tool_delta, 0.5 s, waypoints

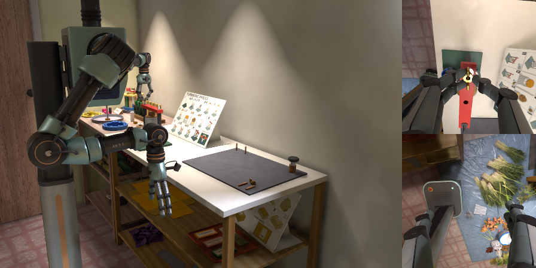R -139 528 1038, 3 100 -5, 43 -6 -90, 126, tips 0 -75 146, 12 74 147, -12 74 147. L -337 347 2056, 0 100 0, 81 0 58, 9, tips 0 14 145, 12 -13 147, -12 -11 146. Base. Camera 1426, 0 27 96, 100 -1 0

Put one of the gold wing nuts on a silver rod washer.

R500500500t500500500i500500500m500500500 L498501501500500500491t500494498i500506498m500504499 B500500500
